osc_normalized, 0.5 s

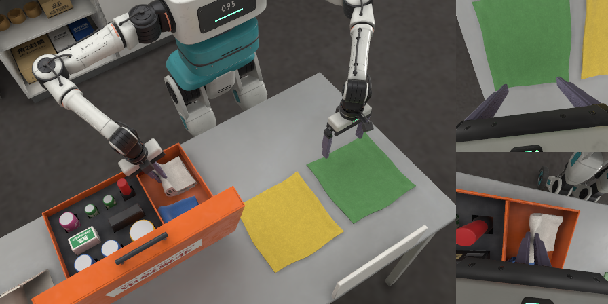R 348 -409 62, 0 22 -98, 0 98 22, 10. L 573 154 68, 0 0 -100, 0 -100 0, 128. Base. Camera 1114 -496 1253, -51 22 -83, 51 86 -8

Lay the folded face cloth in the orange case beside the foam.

[-0.001, -0.070, -0.131, -0.040, -0.008, -0.005, 0.50, 0.000, 0.000, 0.000, 0.000, 0.000, 0.000, -1.00, 0.000, 0.000, 0.000]
